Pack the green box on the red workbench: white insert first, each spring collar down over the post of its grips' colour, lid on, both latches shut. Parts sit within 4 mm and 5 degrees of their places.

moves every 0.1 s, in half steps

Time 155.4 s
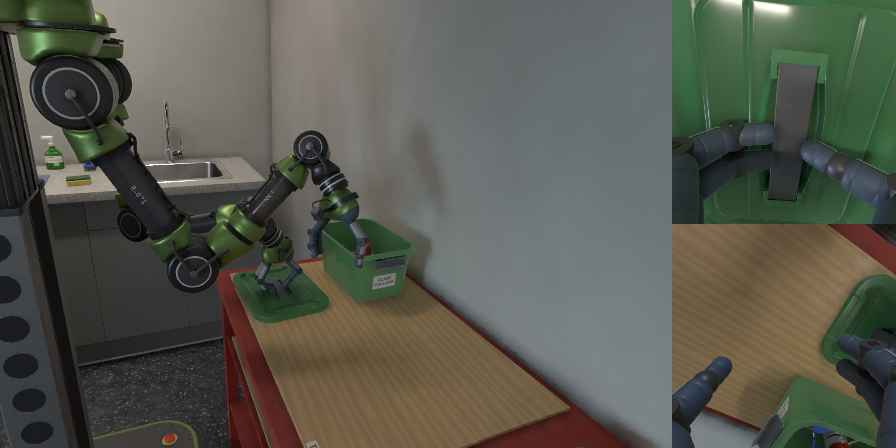C519 R503596473500600500415500553089t500446645i512552647m488552646e427597460 L465644520500600500589500545019t500521630i512486630m488485630e368603541

Lt500495498m500501499
L498500501i500501499m500502499
L498498501
hold
L498496501i500503499m500503499
hold
L498494501t500497499m500504499
Lt500496498i500504498
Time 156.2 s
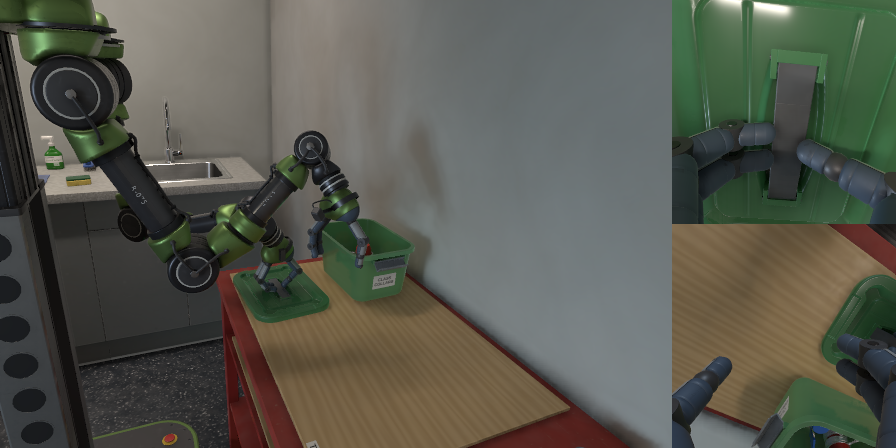C519 R504596473500600500415500553089t500446645i512552647m488552646e427597460 L465643521500600500589500545016t500518628i512485630m488485630e368603541

L497492500t500495498m500504498
L497488500t500494497i500505498m500505498
L497480500
L497462500t500493497
L498440501t500492496i500506497m500506497
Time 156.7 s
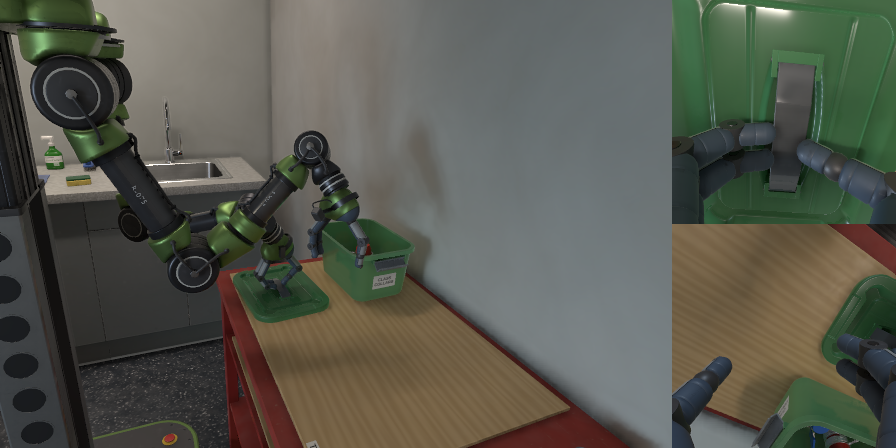C519 R504596473500600500415500553089t500446645i512552647m488552646e427597460 L465641521500600500589500545016t500519628i512485630m488486630e369603540

L498400501
L498364501
L502338503t500491495i500507497m500508496
R501500502503502500500 L512330506
R517508510518504501500 L545348517t500490494i500508496
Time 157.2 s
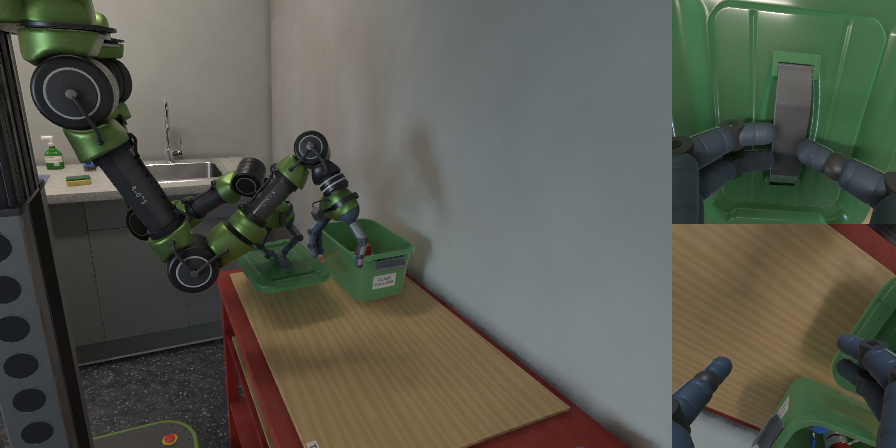C519 R504596473500600500415500553089t500446645i512552647m488552646e427597460 L465615521501600500589499545016t500518629i512485630m488486631e377600538

R541516519536510505500 L583374531
R570528530560514510500 L621416542501502502500t500489493i500509495m500509495
R591538539576518516500 L645450552
R603544545587520520500 L659476556500504500500t500488493i500510495m500510495
R606546549594522523500 L663486558
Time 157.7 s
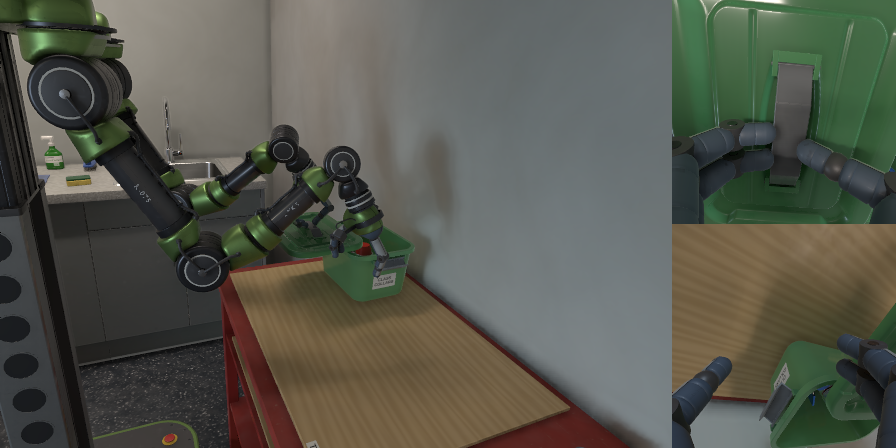C519 R517602479494593537421472555089t500446645i512553647m488552646e436593455 L488599529499600500590501545016t500518628i512485630m488485631e401588536

R607546550596522526500 L664490560t500487492m500511494
R603544548593520528500 L658492559
R588538542581516525500 L639494554500502497500t500486491i500511494m500512494
R569530533564514520500 L611494542
R544518522541510512500 L567496527
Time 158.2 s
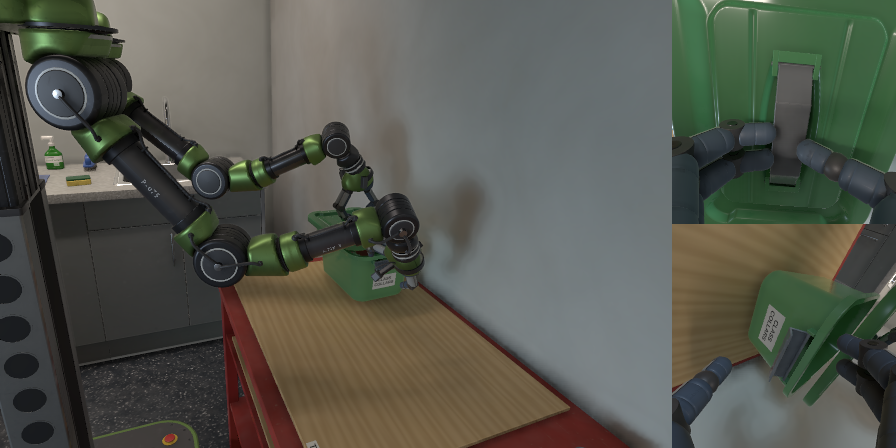C519 R537611490487555583436432535089t500446645i512553647m488552646e447586448 L519598539499600500590501543016t500518628i512485630m488485631e421569540

R521506512522506506500 L534496515
hold
hold
L497498500499500498500
hold
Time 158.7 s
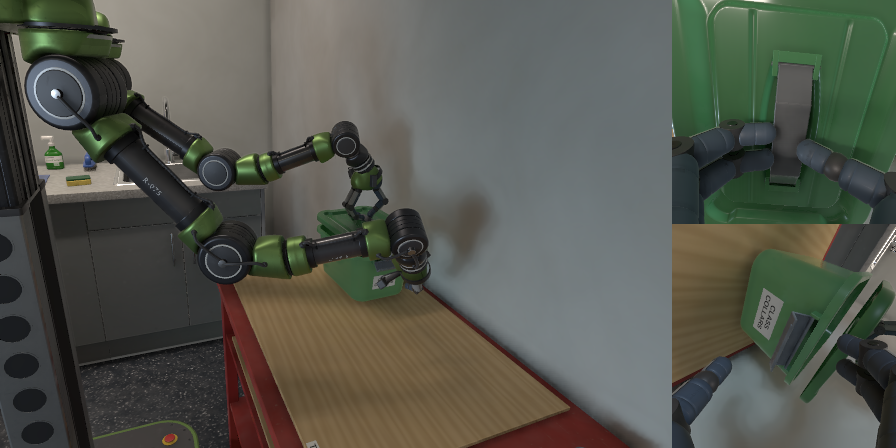C519 R540611491488546588439427530089t500446645i512553647m488552646e449584447 L523597541500600500590500543016t500518628i512485630m488485631e424565541

hold
L491508502498502494500
R496498501 L486514501497502490500
L482520503498502487500
L482520503499502488500
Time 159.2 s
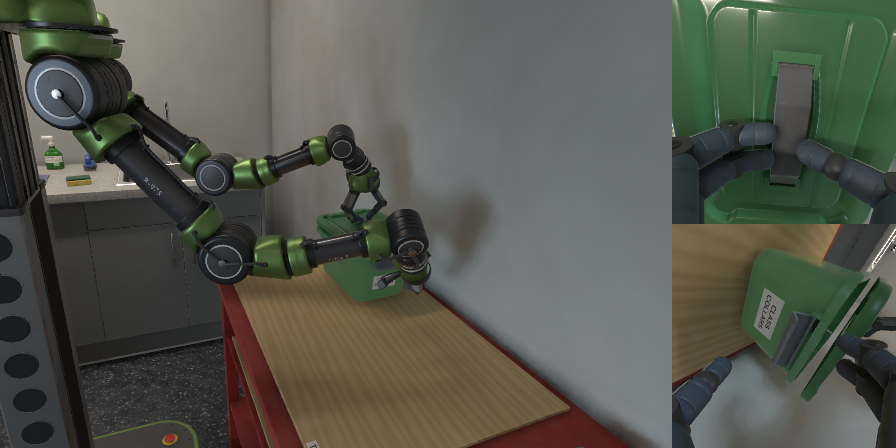C519 R540611491488546588439427530089t500446645i512553647m488552646e449584447 L522599541504600499591497542016t500518628i512485630m488485631e421569541

L488520504
L494516502
L500512500
L506506498
L508502497
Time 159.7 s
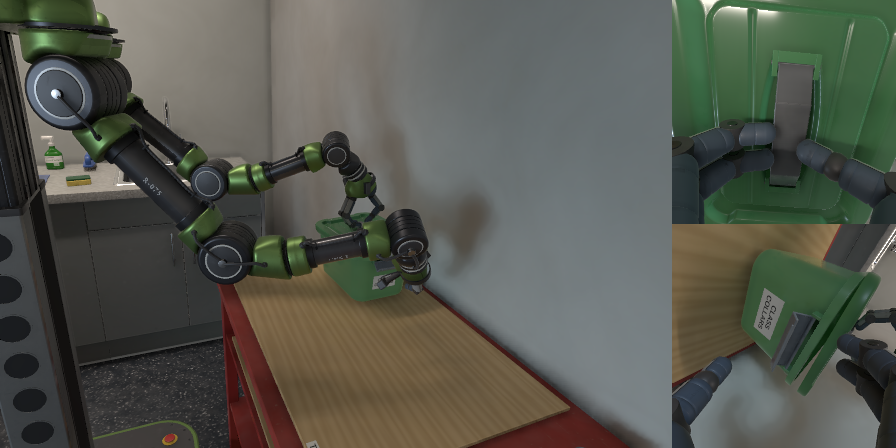C519 R540611491488546588439427530089t500446645i512553647m488552646e449584447 L522603541507600499591494542016t500518628i512485630m488485631e419572542

L509498496
L508500497500500500500
L506502498500500503500
L504506499501500504500
L504510499500500507500
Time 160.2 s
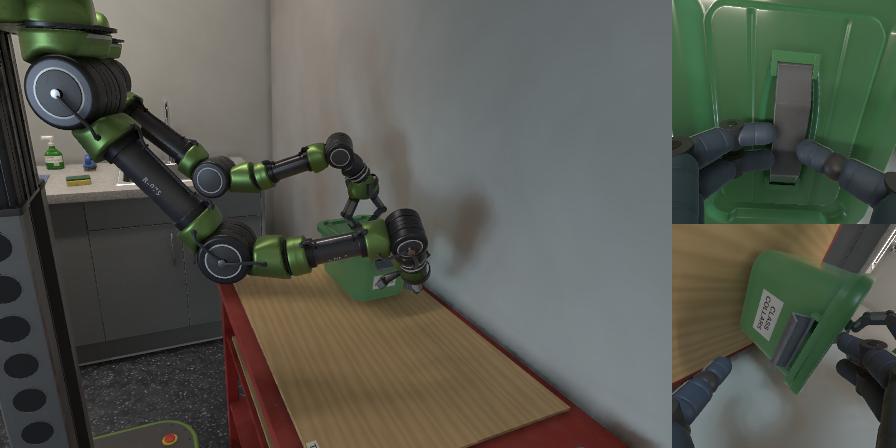C519 R540611491488546588439427530089t500446645i512553647m488552646e449584447 L523604540505600499591496542016t500518628i512485630m488486631e420570541

L504514499500500507500
L503518498500500507500
L500522500
L500524500
L500524500
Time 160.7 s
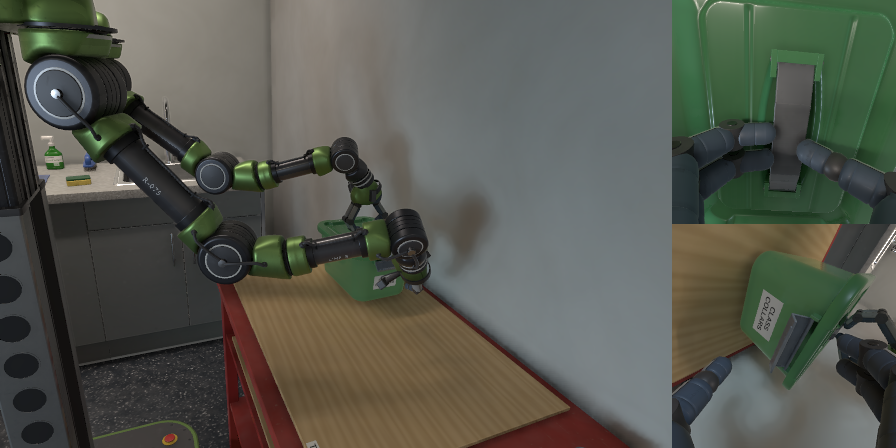C519 R540611491488546588439427530089t500446645i512553647m488552646e449584447 L524608540500600499591500542016t500518628i512485630m488485631e422567541

L499522498
L499514498
hold
hold
hold
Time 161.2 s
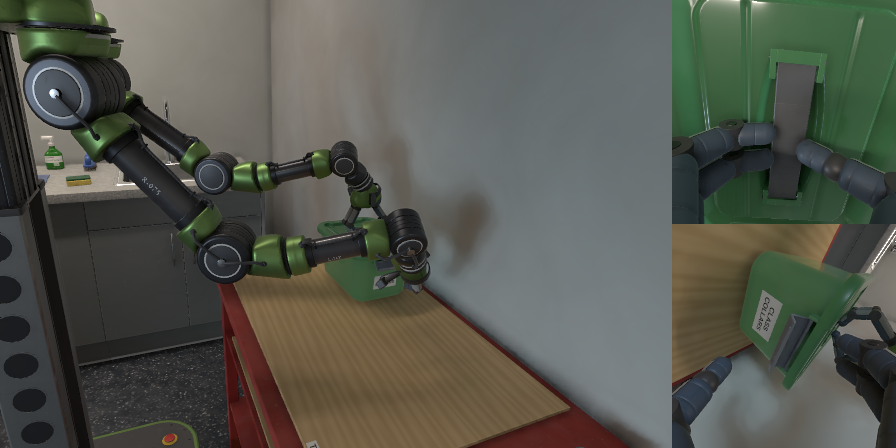C519 R539611491488546588439427530089t500446645i512553647m488552646e449584447 L524610540501600499591499542016t500518628i512485630m488485631e422568541

R491502522
R482504543
R473506565
R471506571
R469506575
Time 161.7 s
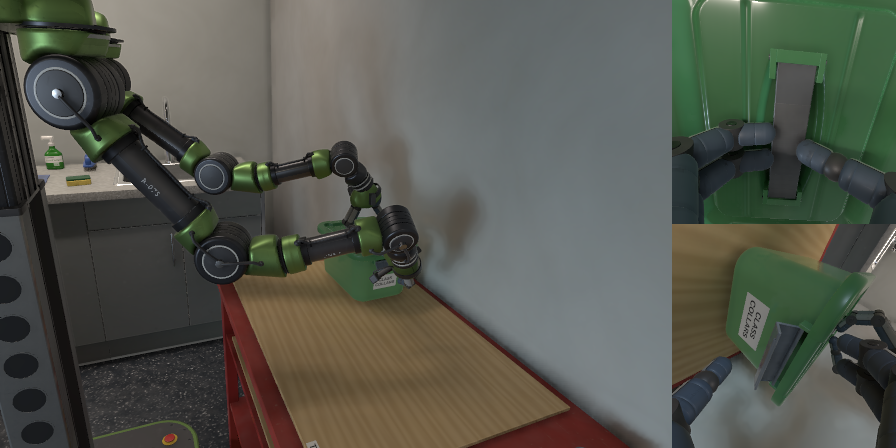C519 R536612500488546588439427530089t500446645i512553647m488552646e447586450 L524610540501600499591499542016t500518628i512485630m488485631e422568541

R471504571
R476494558
R485480536
R494472515
R500464500 Lt500486492i500512494m500513493
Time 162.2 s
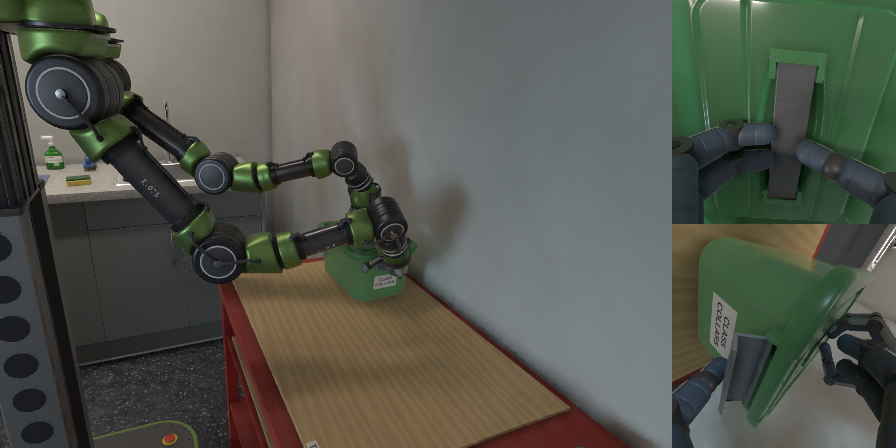C519 R532610509488546588439427530092t500443645i512553647m488552646e444588454 L524610540501600499591499542016t500518628i512485630m488485631e422568541

R502456493
R502448493t500504501
R500446500t500507502
R496452508t500508502
R498466507t500504501
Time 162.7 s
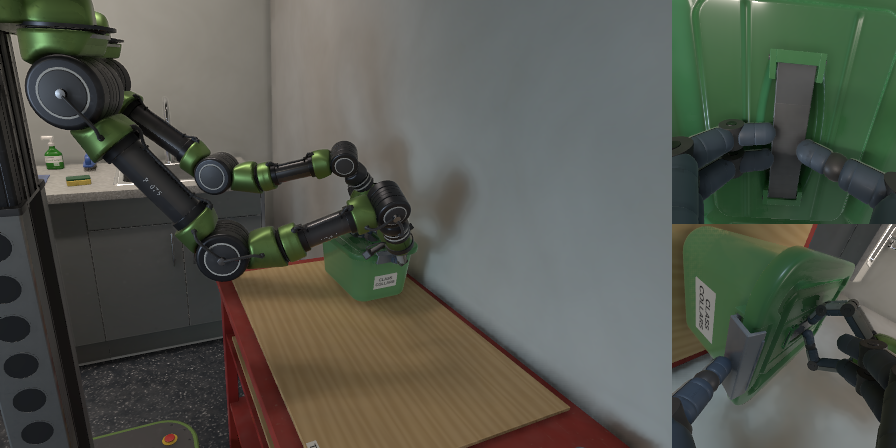C519 R533602508488546588439427530090t500446646i512553647m488552646e446586454 L524610540501600499591499542016t500518628i512485630m488485631e422568541

hold
Rt500504500
hold
Rt500505500
Rt500506500
L497510500t500489494i500509496m500510495
Rt500507500 L497508500t500496498i500503499m500504498
Rt500507501 Lt500501500i500499500m500499500
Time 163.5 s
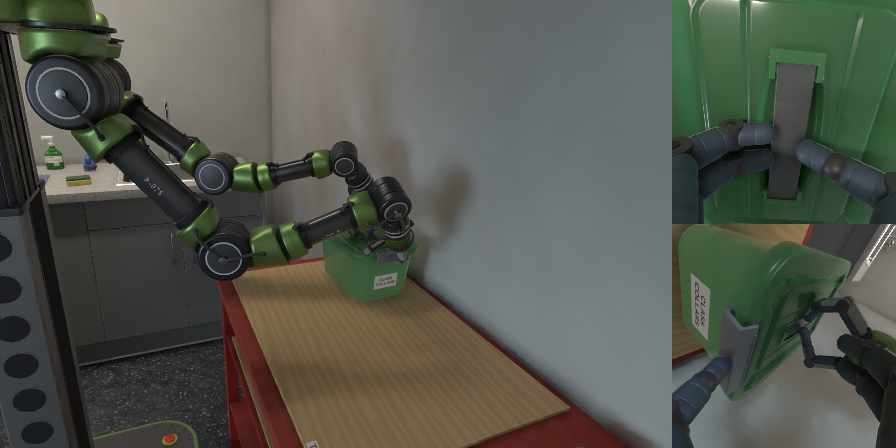C519 R533600508488546588439427530091t500444645i512553647m488552646e446586454 L524610540501600499591499542016t500518628i512485630m488485631e422568541

L497506500t500503500i500498500m500498500
R497496502t500507501 L497504500t500504500i500496500m500497500
Lt500506501i500495501m500495501
L496500501t500514502i500485501m500485501
L494498499t500520513i500473510m500472510
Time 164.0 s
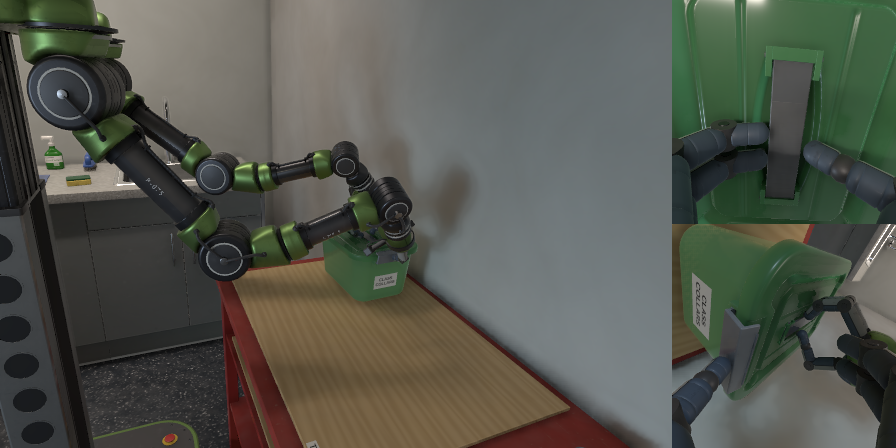C519 R533600508488546588439427530090t500446645i512553647m488552646e446586454 L524610540501600499591499542026t500523628i512480630m488481630e422568541

L493492500t500530519i500463516m500462516
L491476504497496500500t500532516i500458513m500457513
Rt500507501 L484466515493490498500t500530508i500465507m500465506
L470460537479470488500m500477500
R496498505497500500500 L458450561464448475500t500505500i500499501m500502501
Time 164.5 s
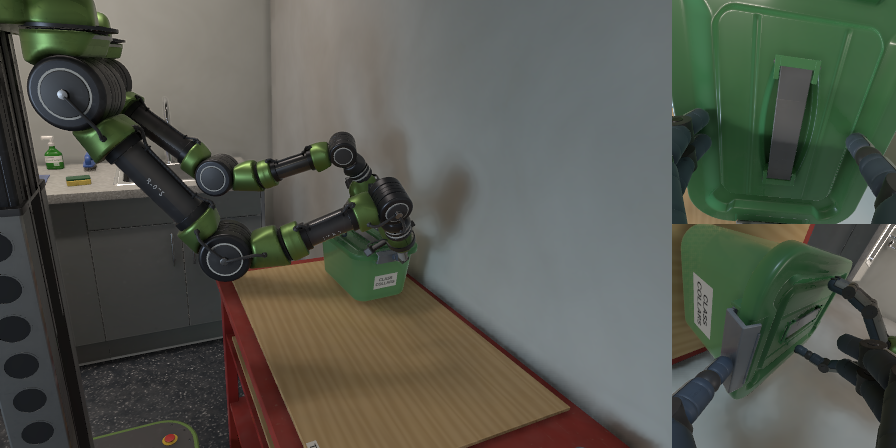C519 R534600508488546588439427530088t500448646i512553647m488552646e446586454 L523603543505600494587499550118t500564646i512429645m488429645e421569542

R494496509487506500500 L444454579447432469500t500493499i500514501m500514501
R494498515474512499500t500504500 L438466588439426471500t500490499i500516501m500516501
R495500521463516497500 L438476591431424474500i500511500
R498502521458518497500t500504500 L439482592427426479500m500505500
R499504523455520496500t500504500 L441484591421430484500i500503500
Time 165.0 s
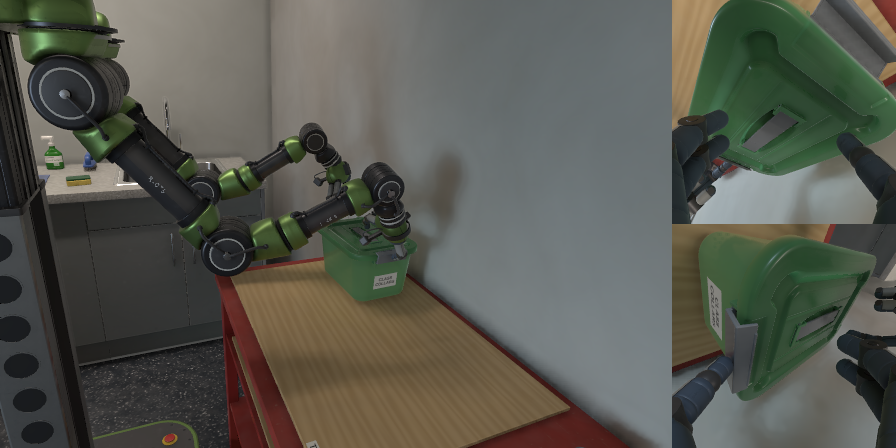C519 R533601510496563578442435550088t500448646i512553647m488553646e446586458 L512597559534586462552516584092t500555645i512446646m488446646e408583555

R499506523455520496500t500503500 L441486591416434490500
R499508523455518496500t500502500 L441492591411440494500i500501500
R501508524452518496500 L441506588412446498500
R499512523452516496500t500501500 L450544577418456501500
R499514523452516496500t500500501 L460580560434466502500
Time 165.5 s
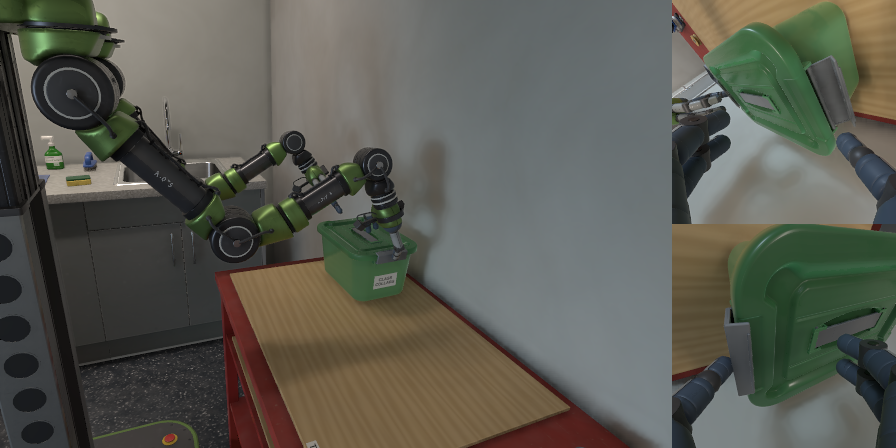C519 R534603514506584554449456574088t500448645i512553647m488553646e447583467 L502598575556554438521563574091t500554645i512447646m488446646e395591567

R500514520451514494500 L474596539457480502500
R500516520451514494500 L485586521
R500516517454512495500t500501500 L493558508490496500500
R500516513456510495500
R499510508469508495500
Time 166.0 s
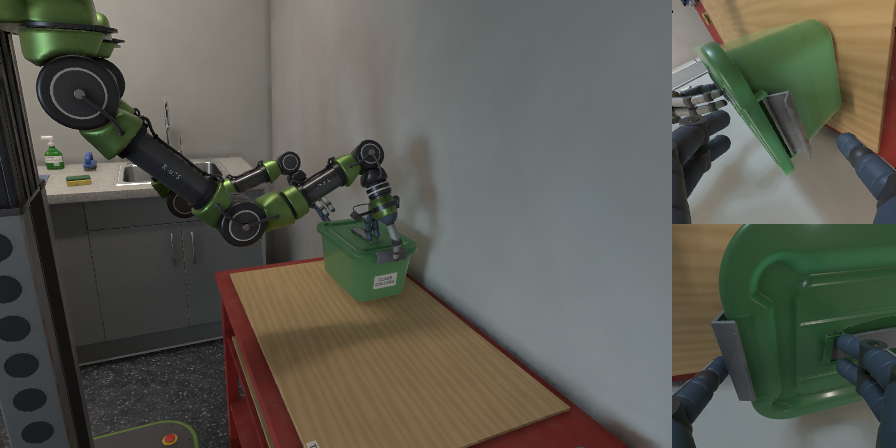C519 R535607517513596525455484588090t500446646i512553647m488553646e448578478 L500612579560545434516574565091t500554645i512447646m488446646e388594568

hold
R497504502492502499500
hold
hold
hold
Rt500502499 L507500480
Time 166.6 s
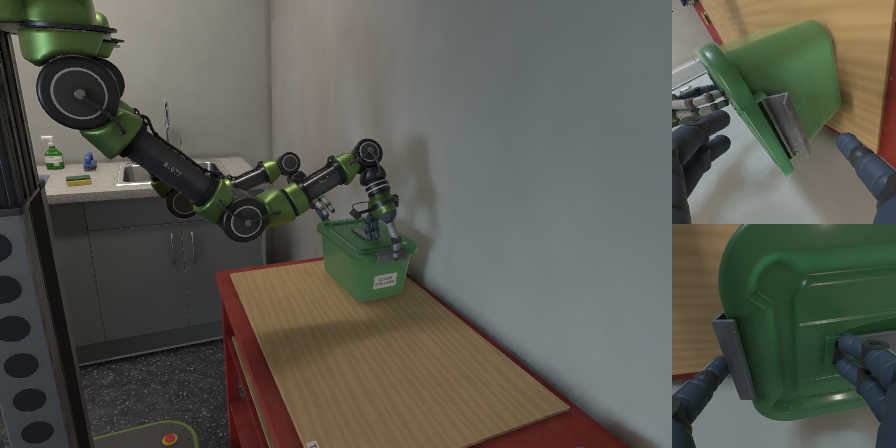C519 R535607517513597520456487589090t500446646i512553646m488553646e448577480 L500612579560545434516574566091t500554645i512447646m488446646e387594568

L516502461
Ri500500501 L523506443501500502500
L525504439
L519496449
R497504500499500498500t500503501i500499502 L514484465
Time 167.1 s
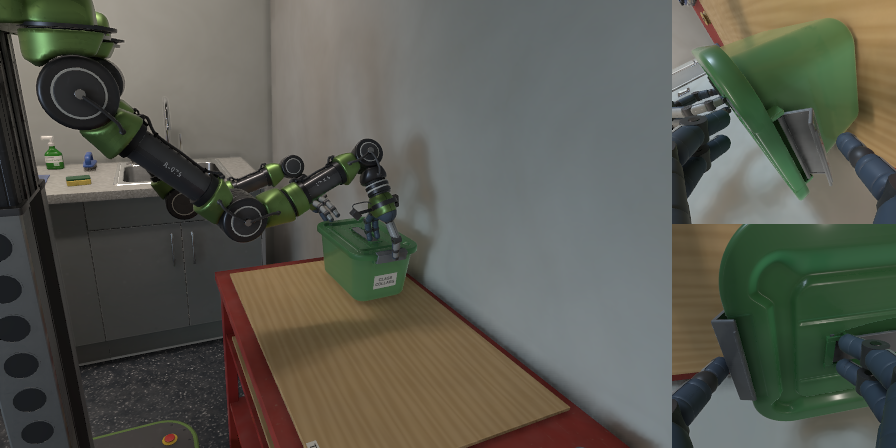C519 R535607517513597521456487589091t500446645i512554646m488553646e448577480 L504613571560546434516574566091t500554645i512447646m488446646e389594565

R498500497507498502500 L507474482
R498496494516494508500 L500468497
R498490491524492512500 L495462506t500499500
R499486488531492515500 L493454508
R498484487532492513500i500500499 L495450504t500494501
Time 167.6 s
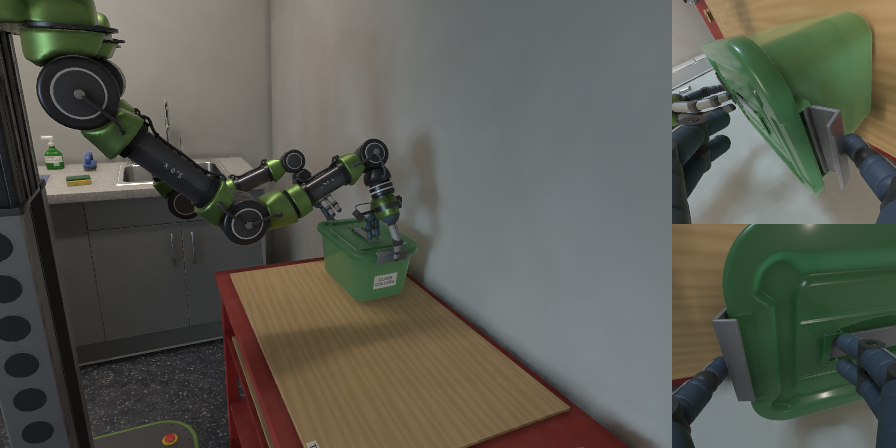C519 R535606516507595531454475585090t500446645i512553648m488553646e450577477 L504607569560546435515574566095t500559645i512447646m488446646e390594565

R496484488531494515500 L499450496t500493501
R495488496522496509500 L503460490
R494492505512498506500 L505472486
R490494513 L505482484
R488496517 L506486481t500495501
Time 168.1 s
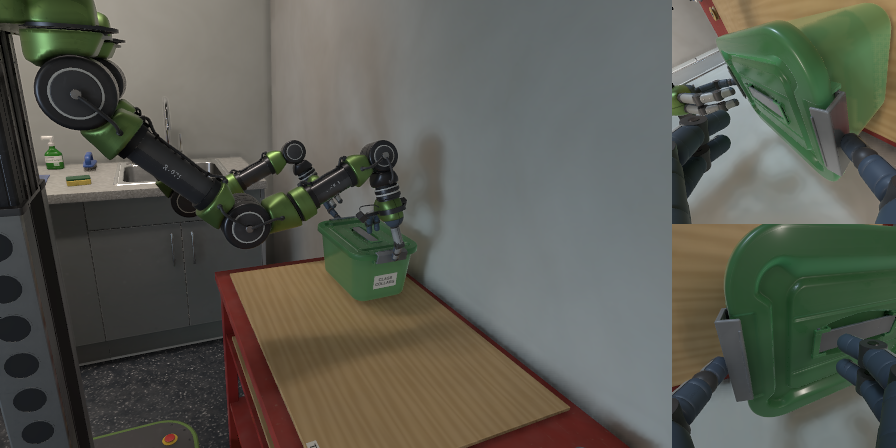C519 R534604516500590544454461579091t500445645i512553647m488553646e451577473 L505601568560546435515574566094t500557645i512447646m488446646e392592565

R487498520 L506490478t500493501
R488498521t500507501 L508492477t500490501
R487500522t500510502 L510494473t500487502
R487500522t500514502 L511496472t500485502
R488502521t500517503 Lt500482503
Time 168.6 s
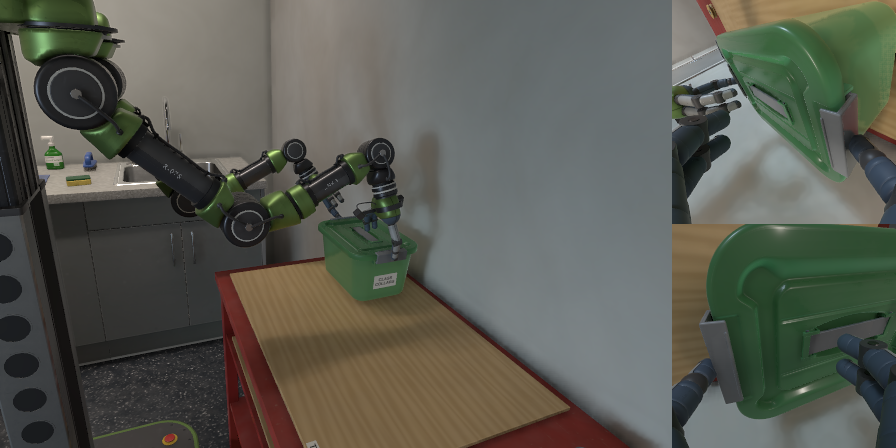C519 R533603519501590544454462580101t500435643i512553647m488553646e451577475 L506599566561548437513573568100t500564643i512447646m488446646e393592564

Rt500521503 Lt500479503
Rt500524503 L508498477t500476503
Rt500527503 Lt500474503
Rt500529503 Lt500472503
Rt500531503 Lt500470503
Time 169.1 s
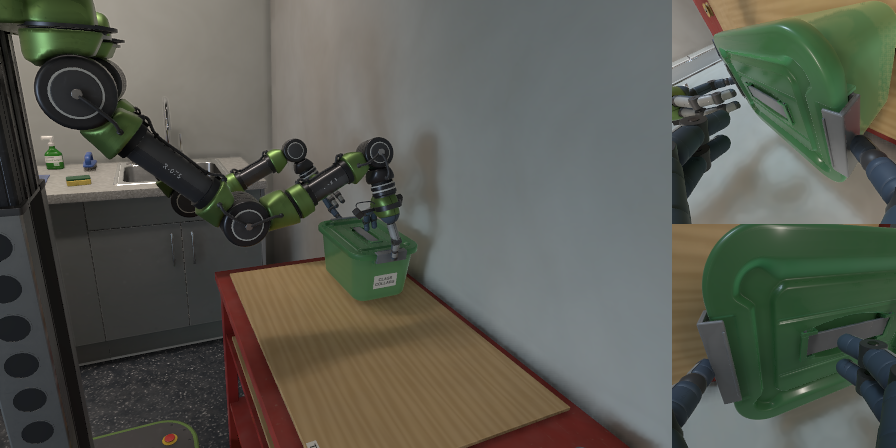C519 R533603519501590543454463581102t500434643i512553647m488553646e451577475 L506600566561549438512572568101t500565643i512447646m488446646e394592564

Rt500533502 Lt500468503
R489502518t500535502 L507496472t500467503
R485502521t500536501 L509496468t500466502
R487502522t500537501 Lt500466501
Rt500539501 Lt500465501
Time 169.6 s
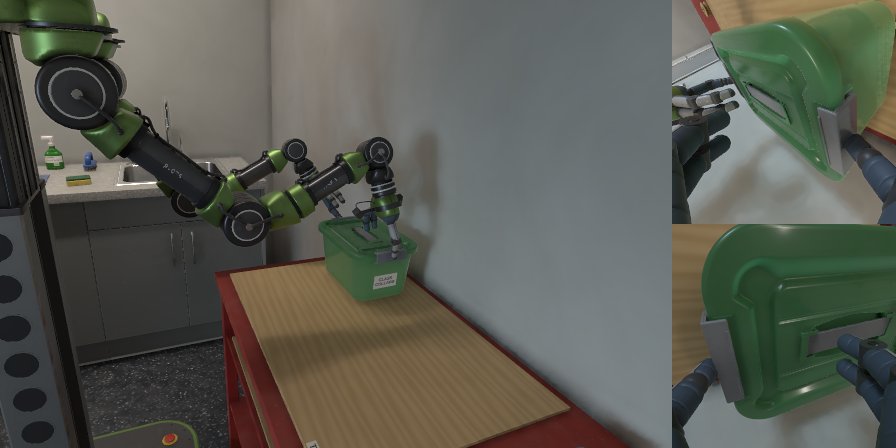C519 R533603519502591542454463581099t500436644i512553647m488553646e450577475 L506600566561550438512571569097t500561644i512447646m488446646e394592563

Rt500540500
Lt500465501
Rt500541500 Lt500464501
Rt500541499
Rt500536502i500506500m500507500 Lt500469502i500495500m500495500
R488502517t500527506i500515500m500515500 L507496472t500479506i500486500m500487500
R490502513t500522508i500518500m500515501 L505496476t500484508i500482500m500482500
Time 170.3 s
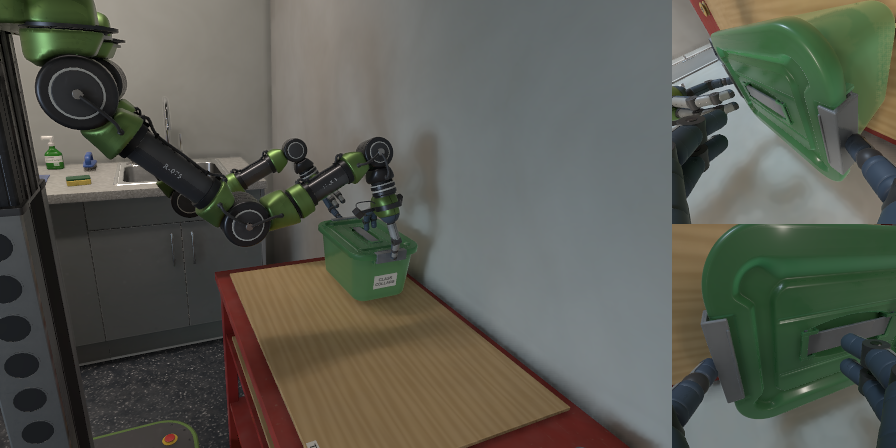C519 R533603519502591542454463581102t500437644i512556647m488556647e450577475 L506600566561550439511571570100t500561644i512445647m488444646e394592563

R492504509t500519508m500511500 L503498480t500486508
R498508504t500516507m500507500 L503502488t500488507m500493500
R500510500t500515506 L504506492t500488505
R502512496t500513505 L504506495t500489504
R504514492t500511504 L502506499t500491503
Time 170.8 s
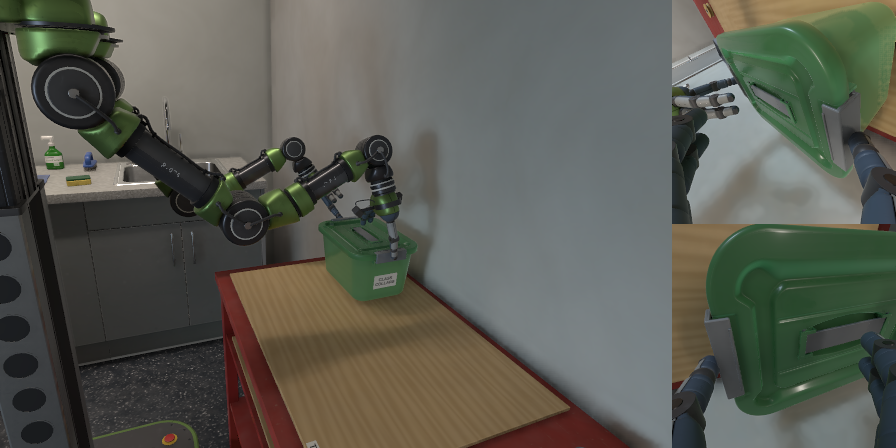C519 R533602518502591542453463580120t500435649i512572647m488572647e451576475 L505598566561549438513572569121t500566649i512428646m488428646e393592564

R504512489t500509502 L498506501t500493502
R506508485t500506501 L496506505t500496501
R507502480t500502500 L491502512t500499499
R510486460504500499500t500498499 L477486529t500502498
R510466436504500495500t500492497 L457468547t500504498
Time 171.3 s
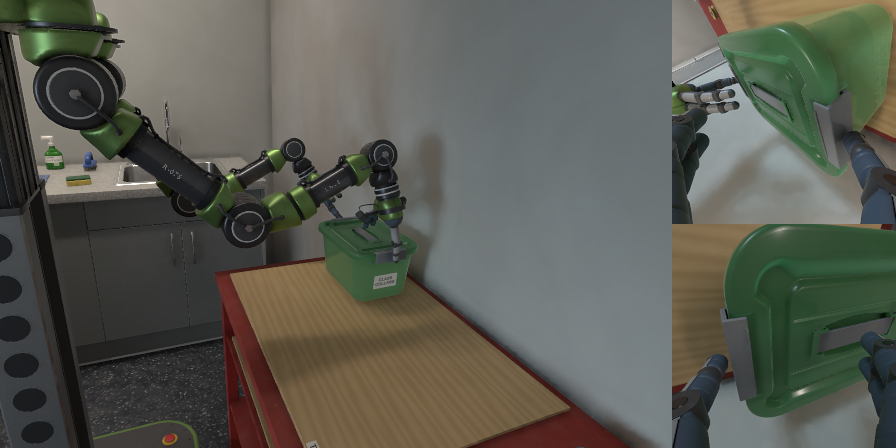C519 R535603515500590544454461579115t500440651i512572647m488572647e451577473 L504599569560547435515573567118t500563649i512428646m488428646e393592565

R490436413506502488500t500489496 L425438550t500508497
R465418402507504482500t500490496 L399418542t500508497
R450416405507506480500t500493497 L393414530t500507497
R449426418507504480500 L404424521
R463450447 L434450512
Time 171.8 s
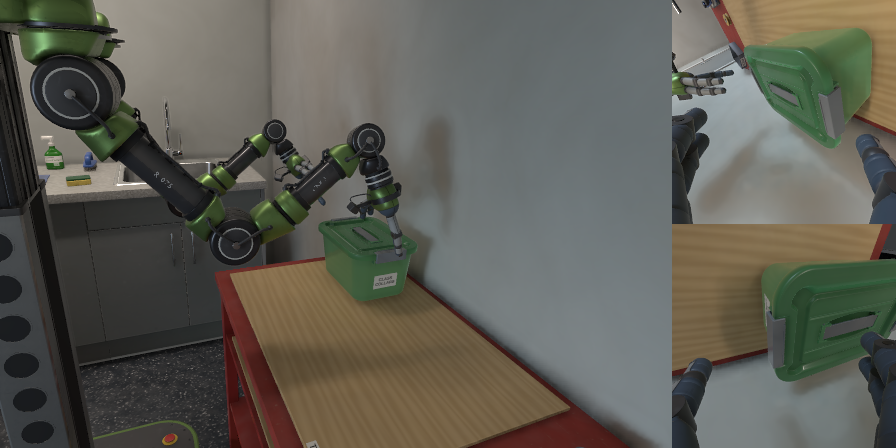C519 R530589498511587548451463579126t500428646i512572647m488572647e447584464 L488585577561546435516573566126t500572646i512428646m488428646e387594569

R481474471
hold
hold
hold
hold
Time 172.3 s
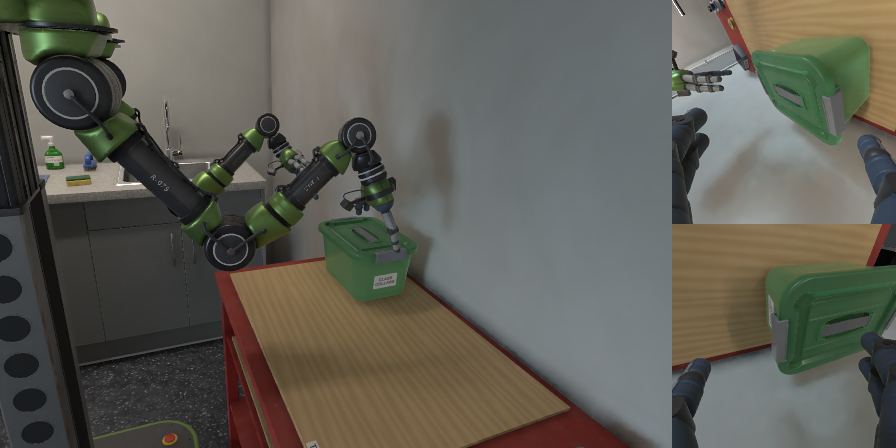C519 R528586495514586549450463579126t500427646i512572647m488572647e446585462 L484582578560546435515574566126t500573645i512428646m488428646e386595570

hold
hold
hold
L499498498
hold
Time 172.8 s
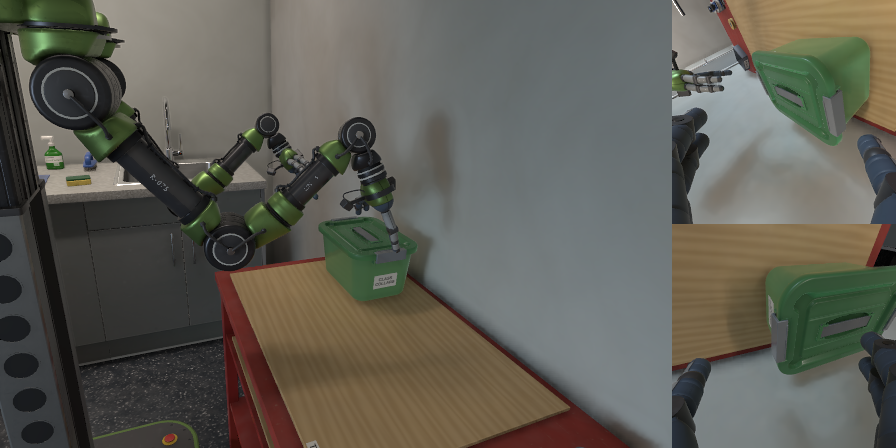C519 R528586494514586549450463579126t500427646i512572647m488572647e446585462 L484582578560546435516574566126t500573645i512428646m488428646e386595570

hold
hold
hold
hold
hold
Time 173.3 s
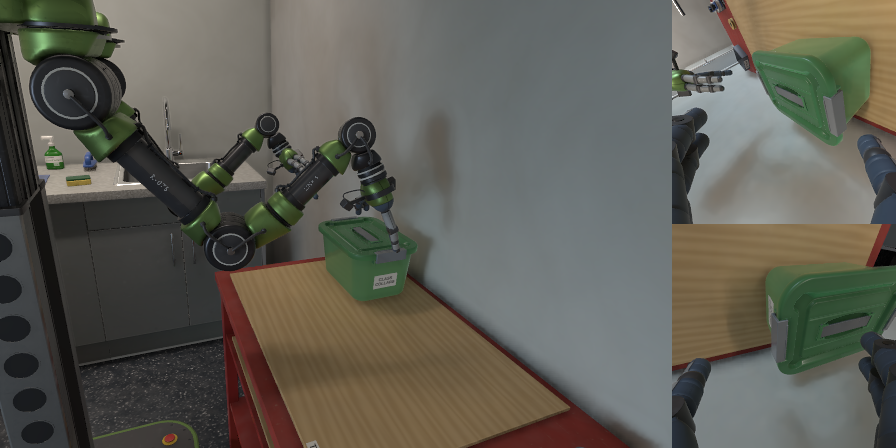C519 R528586494514586549450463579126t500427646i512572647m488572647e446585462 L484582577560546435516574566126t500573645i512428646m488428646e386595570

done
